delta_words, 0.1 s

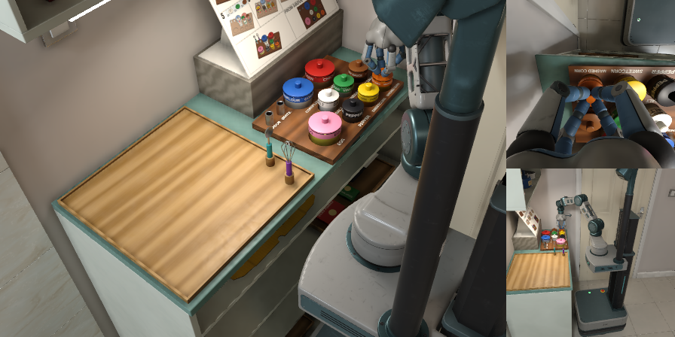R 294 939 1274, 0 100 0, -99 0 -13, 11, tips 0 -15 156, 15 0 156, 0 15 156, -15 0 156. Base. Camera 1838, -5 72 70, 100 7 0

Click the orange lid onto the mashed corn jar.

R left 1 down 9 near 1 close 11t500518489i470500480m500470480r529500481 B500500500
